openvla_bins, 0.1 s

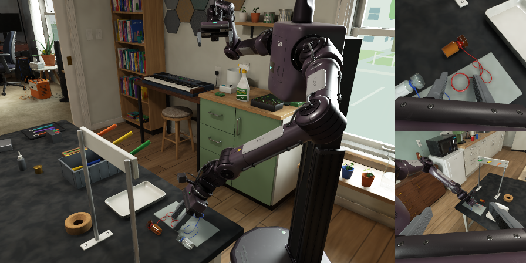R 70 -347 1165, -3 75 -66, -100 1 6, 110. L -69 291 977, -61 77 21, -18 -38 91, 48. Camera 1467, 0 -92 -39

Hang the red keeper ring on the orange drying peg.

128 128 128 128 128 128 255 128 128 128 128 128 127 18
